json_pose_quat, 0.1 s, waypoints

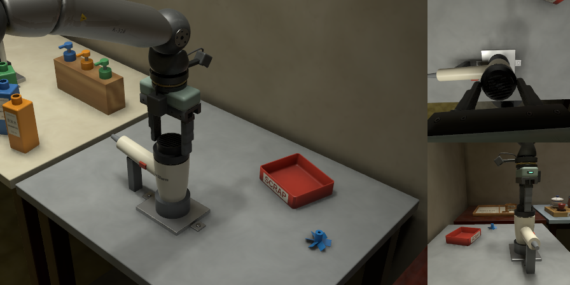R 544 86 175, 0 0 -100, 6 -100 0, 68. Camera -128 -620 804, 63 56 -55, 67 -74 2
{"arm": {"position": [0.544, 0.086, 0.175], "rotation": [0.000, -1.000, -0.030, -0.001], "gripper": 0.068}}

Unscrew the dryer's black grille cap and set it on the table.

{"arm": {"position": [0.544, 0.086, 0.174], "rotation": [0.001, -0.999, -0.034, 0.000], "gripper": 0.022}}
